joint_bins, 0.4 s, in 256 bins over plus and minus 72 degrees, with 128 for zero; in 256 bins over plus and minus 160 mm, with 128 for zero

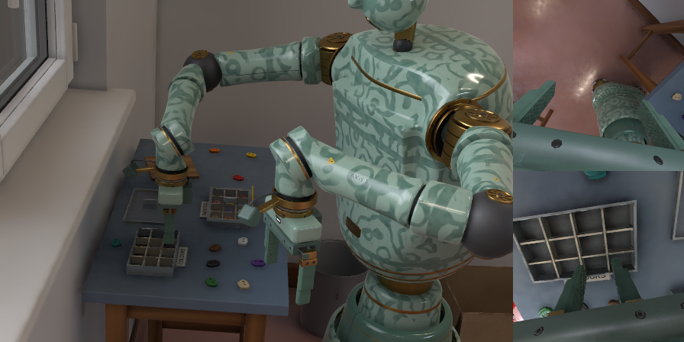R joints 90 33 -95 96 108 -95 111, 514 -143 44, 1 0 -100, -31 -95 -1, 34. L joints 104 61 -86 116 132 -116 94, 455 279 190, -1 0 -100, 0 -100 0, 110. Torso joints 249. Base. Camera 963 1216 868, -39 -82 -42, -92 39 7

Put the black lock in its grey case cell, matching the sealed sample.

126 115 124 143 122 126 134 80 128 128 128 128 128 128 128 255 128 128 128 128
